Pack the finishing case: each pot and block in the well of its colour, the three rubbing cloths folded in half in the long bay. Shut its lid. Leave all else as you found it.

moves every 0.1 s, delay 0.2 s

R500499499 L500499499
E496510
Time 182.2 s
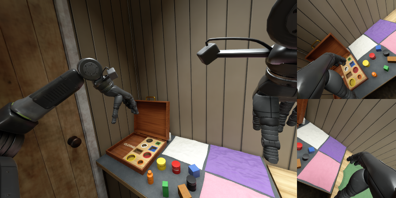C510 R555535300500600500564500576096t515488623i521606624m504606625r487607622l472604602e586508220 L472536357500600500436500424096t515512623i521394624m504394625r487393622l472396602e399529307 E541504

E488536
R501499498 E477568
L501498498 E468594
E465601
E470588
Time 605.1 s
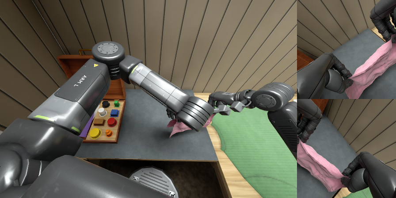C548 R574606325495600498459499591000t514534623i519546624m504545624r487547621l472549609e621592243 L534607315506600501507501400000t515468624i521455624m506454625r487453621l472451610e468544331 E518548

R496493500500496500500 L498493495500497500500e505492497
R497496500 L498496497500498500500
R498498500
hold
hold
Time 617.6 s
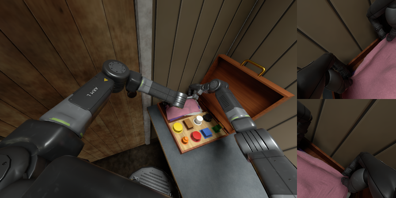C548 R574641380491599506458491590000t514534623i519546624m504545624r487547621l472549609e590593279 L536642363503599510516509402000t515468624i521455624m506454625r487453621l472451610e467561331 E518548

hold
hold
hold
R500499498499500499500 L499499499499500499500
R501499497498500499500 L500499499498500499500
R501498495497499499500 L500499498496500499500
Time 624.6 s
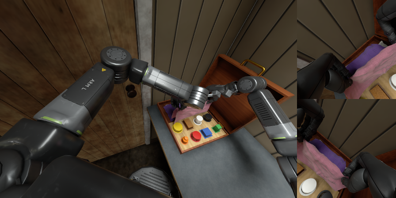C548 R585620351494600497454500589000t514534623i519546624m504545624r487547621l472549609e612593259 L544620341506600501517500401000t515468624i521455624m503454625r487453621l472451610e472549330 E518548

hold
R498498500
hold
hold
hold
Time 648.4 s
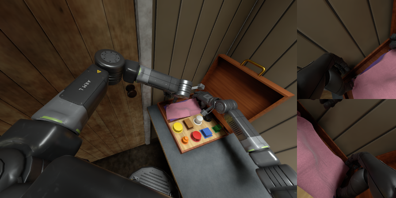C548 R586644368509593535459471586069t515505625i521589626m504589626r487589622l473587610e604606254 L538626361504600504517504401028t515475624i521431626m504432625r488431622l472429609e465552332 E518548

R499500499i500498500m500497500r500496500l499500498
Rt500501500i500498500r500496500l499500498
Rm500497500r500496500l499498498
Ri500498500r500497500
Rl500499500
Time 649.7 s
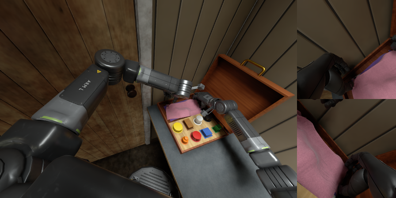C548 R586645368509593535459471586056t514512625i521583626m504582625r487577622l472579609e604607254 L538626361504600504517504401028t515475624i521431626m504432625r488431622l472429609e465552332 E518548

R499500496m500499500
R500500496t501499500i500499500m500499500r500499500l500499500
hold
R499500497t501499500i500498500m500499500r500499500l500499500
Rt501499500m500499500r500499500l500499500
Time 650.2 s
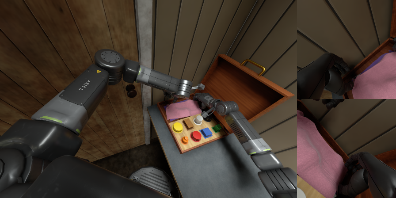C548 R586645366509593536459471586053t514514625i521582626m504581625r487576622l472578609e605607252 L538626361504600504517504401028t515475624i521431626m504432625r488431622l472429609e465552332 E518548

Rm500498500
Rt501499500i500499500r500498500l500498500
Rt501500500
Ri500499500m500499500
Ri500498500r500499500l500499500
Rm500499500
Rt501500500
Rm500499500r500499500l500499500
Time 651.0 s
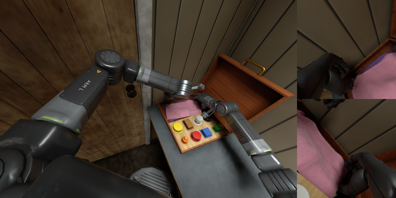C548 R586645365509593535459471586049t514515624i521580626m504579625r488574622l472576609e605607251 L538626361504600504517504401028t515475624i521431626m504432625r488431622l472429609e465552332 E518548

Ri500499500m500499500
R499499500t501500500
Rr500501500l500501500
R499499501r500503500l500503500
R498499502t501495500i500505500m500505500r500510500l501507500
R498499502t501500500i500501500m500503500r500506500
R498499502t501494500i500505500m500505500r500508500l501505500
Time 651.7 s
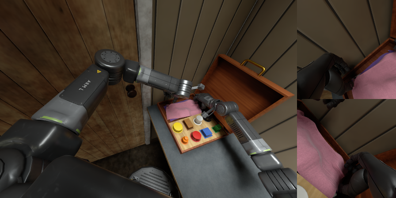C548 R586645366509593535459471587047t514516624i521578626m504577625r488575622l472577609e605607252 L538626362504600504517504401028t515475624i521431626m504432625r488431622l472429609e465552332 E518548

Rt501498500i500500499m500501500r500502500l500506500
R498499502t501492500i500505500m500505500r500505500l499507500
Rt501490500i500505500m500505500r500505500l500505500
R498498501t501490500
R499497500t502492500
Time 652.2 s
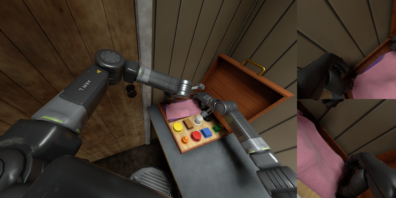C548 R585645367509593535459471586059t514510624i521584625m504584625r488584622l472588609e604607253 L538626362504600504517504401028t515475624i521431626m504432625r488431622l472429609e465552332 E518548

R499494499t502494500l500501500
R499490499
R498486499t501499500
R497483499t499503500
R497482499t499504500
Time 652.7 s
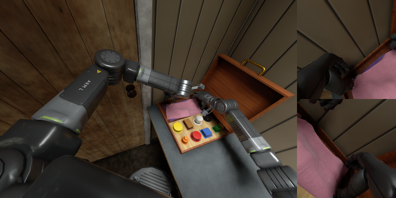C548 R585643367509593535459471587070t516502624i521587625m504587625r487587622l473590609e604607253 L538626361504600504517504401028t515475624i521431626m504432625r488431622l472429609e465552332 E518548

R497482499t499504500
R498487499
R498493499
hold
hold
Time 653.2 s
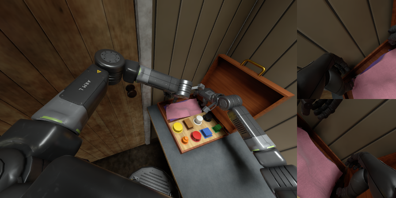C548 R584635367509593535459471586066t515506624i521587625m504587625r487588622l473590609e606605254 L538626361504600504517504401028t515475624i521431626m504432625r488431622l472429609e465552332 E518548

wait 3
R498499500
hold
hold
R499498499
R498496498499500501500 L499496497499500500500
R496493496497501503500 L499493494
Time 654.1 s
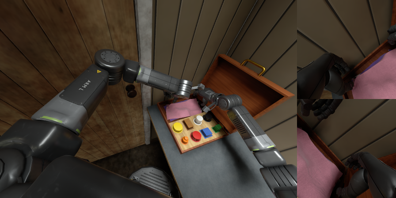C548 R584635367509593536459471586066t515506624i521587625m504587625r487588622l473590609e606605254 L538626361504600504517504401028t515475624i521431626m504432625r488431622l472429609e465552332 E518548

R493488494494502506500 L499488491498499501500
R491485492492502508500 L498485488497498501500e503488499
R489483491491502509500 L499483485497498501500e502488499
R489483491491502510500 L499483485497498501500e502490499
R489483490491502510500 L499483486
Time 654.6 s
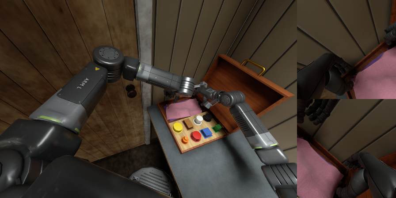C548 R581630364500596526464475590066t515506624i521587625m504587625r487588622l473590609e606603255 L537622357503600501519500402028t515475624i521431626m504432625r488431622l472429609e465549332 E518548

R490482487491503510500 L499481487498500501500
R492485480492504509500 L498480488499502502500
R495487473495505507500 L499480491501504501500
R498492467498506504500 L499482493503505500500
R500496466500507502500 L499484496505506500500
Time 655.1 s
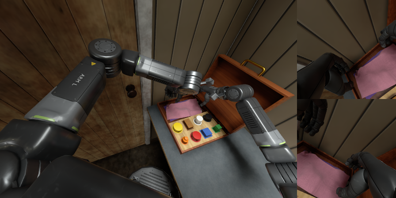C548 R576622356484598512473484595066t515506624i521587625m504587625r487588622l473590609e608601256 L537612350501600498518498402028t515475624i521431626m504432625r488431622l472429609e465544332 E518548

R501499465501507500500 L499486499505507501500
R502499465502507500500 L499488501505508501500
R502499465502507500500 L499489501505508500500
R502499466502507500500 L499489500505507500500
R502499466502506500500 L499489500505507500500e495491499
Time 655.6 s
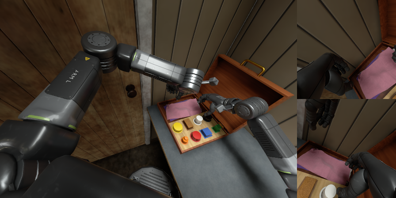C548 R577621338483597516486482597066t515506624i521587625m504587625r487588622l473590609e614604240 L537605350500600506505506400028t515475624i521431626m504432625r488431622l472429609e462539332 E518548

R502499465502506500500 L499489500504507500500e494490499
R502498465501507499500 L498489500504507500500e493491499
R502498466501507499500 L498488500505507500500
R502500468501506500500 L499490501505507500500
R502499471502505500500 L499490501504507500500
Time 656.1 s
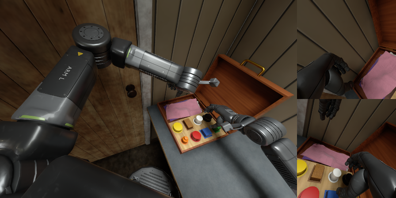C548 R578620320486597522498478598066t515506624i521587625m504587625r487588622l473590609e619603220 L537599351501599515492515401028t515475624i521431626m504432625r488431622l472429609e459534331 E518548

R501499479501504500500 L498493500503505500500
R500499487500503500500 L498496500
R499499494 L499498500501501500500
hold
hold
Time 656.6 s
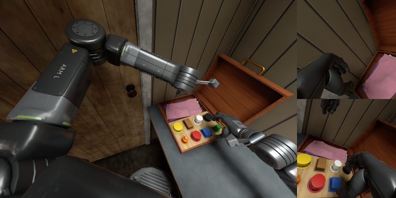C548 R580620309488596525506476597066t515506624i521587625m504587625r487588622l473590609e621599207 L537596352503598520484520403028t515475624i521431626m504432625r488431622l472429609e457532331 E518548

L499499500
hold
B498500496
B493498485
R499499499 B485497469
B478496454
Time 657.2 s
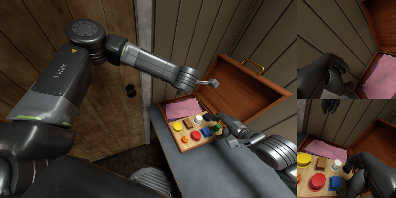C548 R580621309488596524506476597066t515506624i521587625m504587625r487588622l473590609e621599206 L537596351503598520483520404028t515475624i521431626m504432625r488431622l472429609e456532331 E518548

B472495442
B468494434
B466495431
B467495432
B470495438
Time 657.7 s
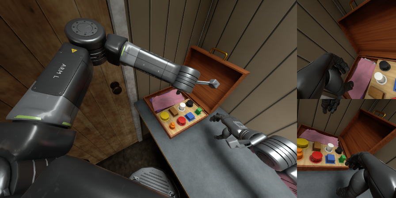C548 R579620308488596524506476597066t515506624i521587625m504587625r487588622l473590609e620598205 L537595351503598521483521404028t515475624i521431626m504432625r488431622l472429609e456531331 E518548

B475496447
B481497459
B488497474
hold
hold
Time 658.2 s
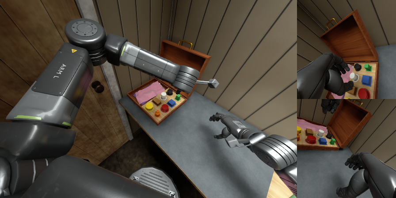C548 R579620309488596525506476597066t515506624i521587625m504587625r487588622l473590609e620599207 L537595352503598521483521404028t515475624i521431626m504432625r488431622l472429609e456532332 E518548

hold
hold
hold
hold
hold
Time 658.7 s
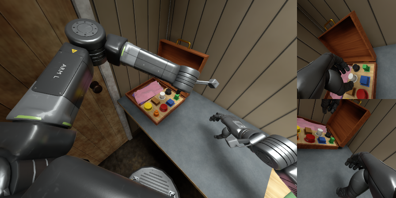C548 R580621309488596524506476597066t515506624i521587625m504587625r487588622l473590609e621599205 L537596351503598520483520404028t515475624i521431626m504432625r488431622l472429609e456532331 E518548

hold
hold
hold
Lt500505501i501494501m500497500r500501499
Lt500516502i501483502m501487502r501514491l502507499
Lt500526501i502472501m501474502r502526474l506525487
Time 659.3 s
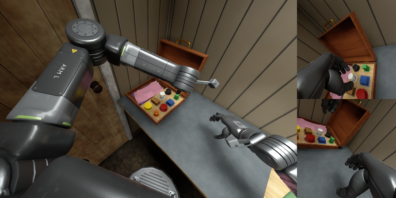C548 R580621309488596524506476597066t515506624i521587625m504587625r487588622l473590609e621599206 L537596351503598520483521404028t515475624i521431626m504432625r488431622l472429609e457532331 E518548

Lt501528498i502473498m502469500r502526455l507532467
Lt500522497i502482497m502476498r502513459l504522458
Li501491497r501502477l501507469
Lr500500493
Lr500500498
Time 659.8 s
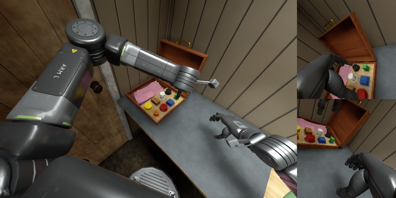C548 R580620309488596524506476597066t515506624i521587625m504587625r487588622l473590609e621599206 L537596351503598520483521404087t515503625i523401626m505402627r490461583l479460585e457532331 E518548

L499498500t500493501i500502500m500503500r500499496l500499496
L499495503501501500500t500487501i500507500m500509500
L499491508502503499500t500485501i500509500m500512500
L499486514503505498500t500488500m500512500
L498482519504506498500t500488500i500508499m500512500
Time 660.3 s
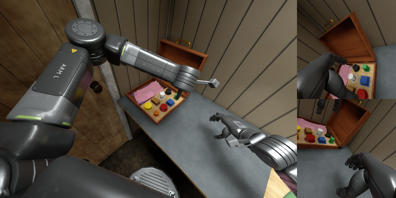C548 R580620309488596524506476597066t515506624i521587625m504587625r487588622l473590609e621599206 L538595352503598521483521404089t515505624i523402627m506398625r490460567l479461560e456531331 E518548

L498479521504507498500t500486500i500509500m500512500
L499478522505507498500t500487500i500510500m500512500
L499478522505507498500t500489500i500511500m500512500e486493498
L499478522505508498500t500492500i500511500m500512500e486493498
L499479521505508497500t500498500i500511500m500505500e486495498
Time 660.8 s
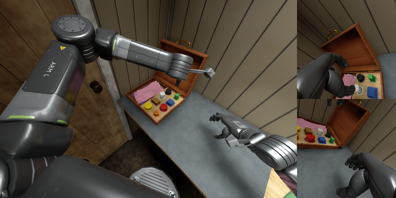C548 R580620309488596524506476597066t515506624i521587625m504587625r487588622l473590609e621599206 L538587361508596526474527407055t515486625i523415626m506416625r490460566l479461560e449529331 E518548

L499479522505507497500t500498500i500506500m500505500
L499479522504507498500t500498499i500502499m500502499
L499478522505507498500t501491498i500504499m500506498r500500498l500500498
L499480522505507497500t500499500i500502500m500501500r499500500l501500500
L500481523505508497500t500496500i500504500m500502500r500500499l500500499
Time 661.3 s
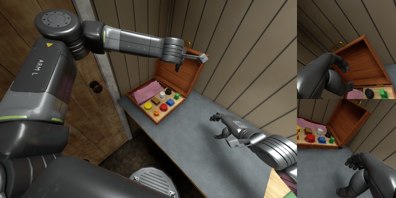C548 R580620309488596524506476597066t515506624i521587625m504587625r487588622l473590609e621599206 L539575374516593533462537415032t515477624i523430626m506430625r490460566l479461560e443527330 E518548

L501482524505508497500t500504501i500499500m500498501r500500501l500500501
L501483524505507497500e497500500
L502484524505507497500e499500500
L503484525505507497500e502502501
L504487526504507496500e505504502
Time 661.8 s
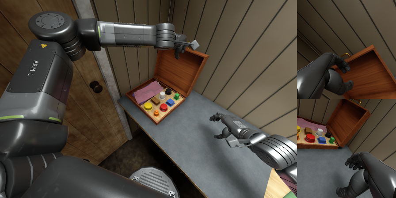C548 R580620309488596524506476597066t515506624i521587625m504587625r487588622l473590609e621599206 L540565387525589538453546425028t515475624i523432625m506431625r490460566l478461559e439527330 E518548

L504487526504507496500
L505488527505506496500
L506489527505506496500
L507491527504507496500
L506491526504507496500
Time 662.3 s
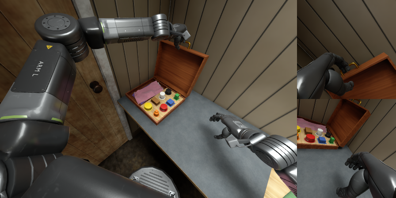C548 R580621309488596524506476597066t515506624i521587625m504587625r487588622l473590609e621599206 L543558402536584542447555435030t515476624i523431625m506430625r490460566l478461560e442529331 E518548

L506490524505506496500
L505491522505505497500
L503493516503503498500
L500496510502502498500
L499498504
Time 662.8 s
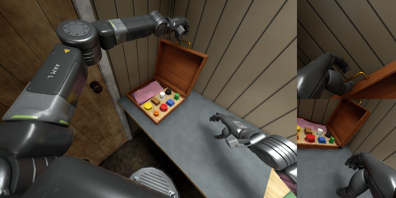C548 R580621309488596524506476597066t515506624i521587625m504587625r487588622l473590609e621599206 L547554414545578543444562445030t515476624i523431625m506430625r490460566l478461560e452533332 E518548

hold
hold
hold
hold
L499499500
L500501501
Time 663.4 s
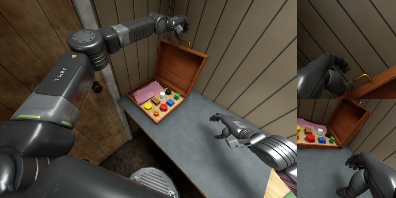C548 R580621309488596524506476597066t515506624i521587625m504587625r487588622l473590609e621599206 L548553418548577543444564448030t515476624i523431625m506430625r490460566l478461560e454538333 E518548

L501502501
L502503501
L502503501
L501503502
L501503502
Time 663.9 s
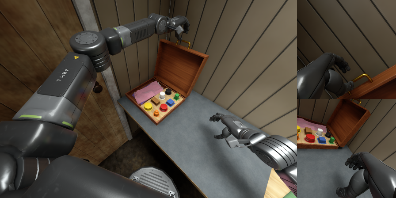C548 R580621309488596524506476597066t515506624i521587625m504587625r487588622l473590609e621599206 L549554419548576543443564448030t515476624i523431625m506430625r490460566l478461560e456539333 E518548

L501503502
L501503501
L501504502
L501503502
L501503502
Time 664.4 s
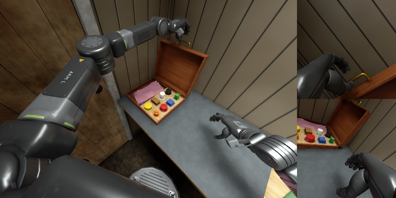C548 R580621309488596524506476597066t515506624i521587625m504587625r487588622l473590609e621599206 L550556420548577543443564448030t515476624i523431625m506430625r490460566l478461560e458542333 E518548

L501503502
L502504501
L501503501
L501502502
L501502502
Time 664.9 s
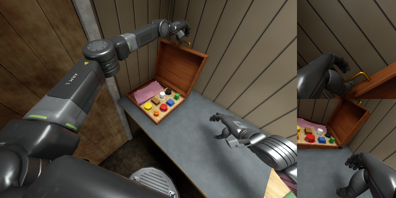C548 R580621309488596524506476597066t515506624i521587625m504587625r487588622l473590609e621599206 L552559422548577543443564448030t515476624i523431625m506430625r490460566l478461560e462545333 E518548

L501504501
L501503502
L501503502
L501503502
L501503501500500501500
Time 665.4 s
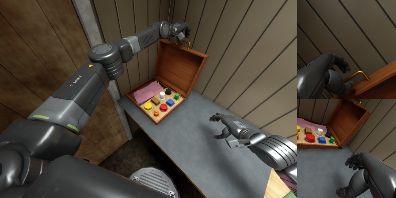C548 R580621309488596524506476597066t515506624i521587625m504587625r487588622l473590609e621599206 L553561423548577543444564448030t515476624i523431625m506430625r490460566l478461560e465547332 E518548

L500502501
L500501500
hold
hold
hold
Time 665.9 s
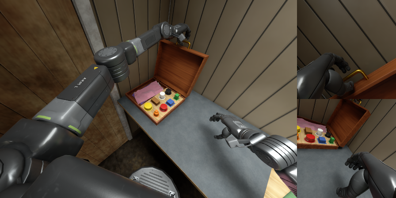C548 R580621309488596524506476597066t515506624i521587625m504587625r487588622l473590609e620599206 L554563424547577543443564448030t515476624i523431625m506430625r490460566l478461560e469549331 E518548

hold
L498498499
L497497499
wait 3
Lt500496500i500502500m500503500
Lt500495500i500504500m500505500
Lt500495500m500505500
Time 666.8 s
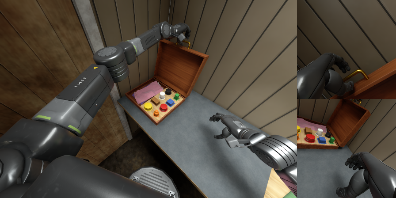C548 R580621309488596524506476597066t515506624i521587625m504587625r487588622l473590609e621599206 L554563424547577543443564448030t515476624i523431625m506430625r490460566l478461560e469549331 E518548

Lt500496500i500504500m500505500
Lt500496500i500504500m500505500
Lt499496500i500504500m500505500
Lt499496500i500504500m500505500
Lt500501500i500504500m500505500
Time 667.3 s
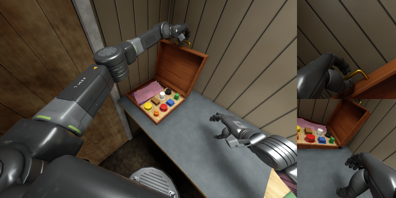C548 R580621309488596524506476597066t515506624i521587625m504587625r487588622l473590609e621599206 L554563424547577543443564448015t516469624i523437625m506439625r490460566l478461560e469549331 E518548

Li500504500m500505500
Li500504500m500505500
Li500505500m500505500
Li500505500m500501500
Li500505500m500500499
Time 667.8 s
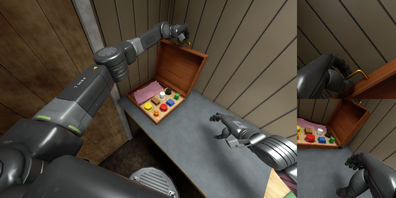C548 R580621309488596524506476597066t515506624i521587625m504587625r487588622l473590609e621599206 L554563424547577543443564448010t515469624i523443625m506445626r490460566l478461560e469549331 E518548

Lt500495499i500501499m500504498
Lt501487497i499504498m499508497r500500498l501499498
Lt502480494i498508496m499511495r500500497
Lt502480493i498509496m499511494r500500497l501500497
Li498510496m499512494r500500497l500500498
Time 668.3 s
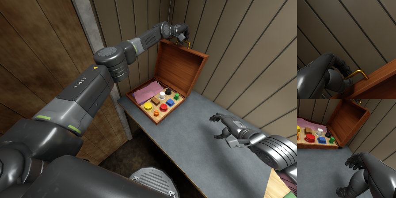C548 R580621309488596524506476597066t515506624i521587625m504587625r487588622l473590609e621599206 L554563424547577543443564448005t515467624i524446625m506447626r490460565l479461558e469549331 E518548

Lr500500497l500500498
Lm498512494r500500497l500500498
Lr500500497l501499498
Lt501486496i498506498m499509496l500500499
Lt500496499i499502499m500503499r500500501l500500501
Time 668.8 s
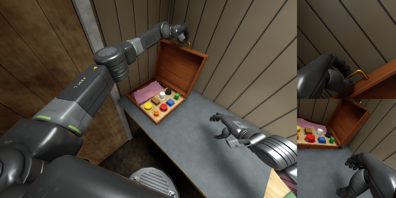C548 R580621309488596524506476597066t515506624i521587625m504587625r487588622l473590609e621599206 L554563424547577543443564448004t515466624i524447625m506447626r490460560l479460555e469549331 E518548

Lt500501500i500499500m501499500
Lt500501500i500499500m501499500
Lt500502500i500498500m500498500
Lt500502500i500498500m500498500
Lt500504500i500494500m500494499r500500501l500500501
Lt500502500i500494500m500493499r500500502l500500502
Lt500499500r500499503
Lt500497500m499498500r500500503l500500502
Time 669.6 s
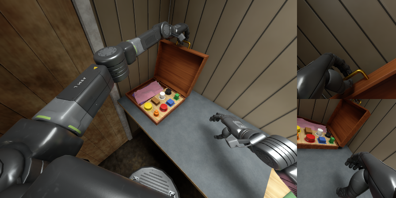C548 R580621309488596524506476597066t515506624i521587625m504587625r487588622l473590609e621599206 L554563424547577543443564448013t515470624i524443625m507443626r490460561l479460556e469549331 E518548

hold
L498500498r500500502l500500501
L498502498l500500501
L498503499
L499503500t500498500m500501500l501501501
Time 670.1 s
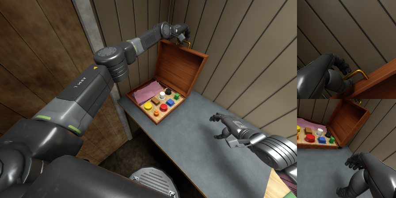C548 R580621309488596524506476597066t515506624i521587625m504587625r487588622l473590609e621599206 L554563424547577543443564448016t515469624i524438625m506438625r491460565l478460558e468549331 E518548

L500503500t500499500i500501500
L501503500i499500500
L500502501t500495499i499502500m500502499r500500499l500500499
Lt500499500i500499500m500501500r499500500l500499500
L499499499t500496499i500502499m500502499r500500499
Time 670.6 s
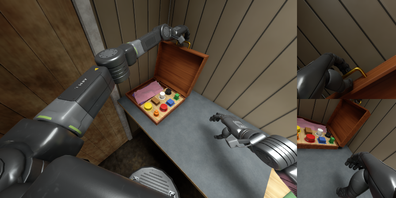C548 R580621309488596524506476597066t515506624i521587625m504587625r487588622l473590609e621599206 L554565424547577543443564448014t515468624i524439625m506438625r491460566l479461560e470550331 E518548

Lt500502500i501501500m500500501r500500501l500500501
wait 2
L499499499t500498500i500502500m500504499
Lt500496500i500505500m500506499
hold
Lt500497500i500505500m500505500
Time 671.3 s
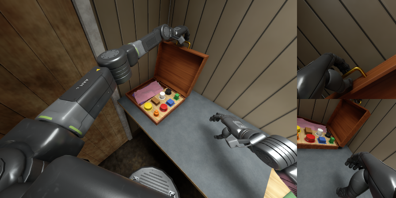C548 R580621309488596524506476597066t515506624i521587625m504587625r487588622l473590609e621599206 L555566425547577543443564448011t515466624i524440625m506440626r490460566l479461560e471551331 E518548

Lt500497500i500505500m500504500
Lt500497500i500505500m500504500
Lt500497500i499501499
Lt500496500i499500499
Lt499500500i499503499
